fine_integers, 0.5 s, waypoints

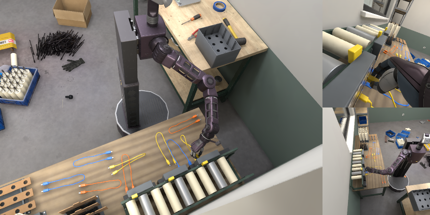R 167 -694 910, 6 -38 -92, -99 -15 0, 9, tips 11 29 104, 20 51 105, 4 51 105, -8 36 47, -18 35 43. Base. Camera -249 -1013 2232, 19 45 -87, 96 -26 8
16712,-69427,90975,21661,-18556,4327,922,1137,2878,10383,1979,5069,10468,447,5051,10529,-849,3584,4721,-1832,3502,4292,0,0,0

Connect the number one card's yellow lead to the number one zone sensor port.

17097,-70276,90898,21700,-18495,4380,0,1633,5431,9203,1779,3769,9968,415,3629,9842,-901,3516,4700,-1780,3430,4296,5,-7,2
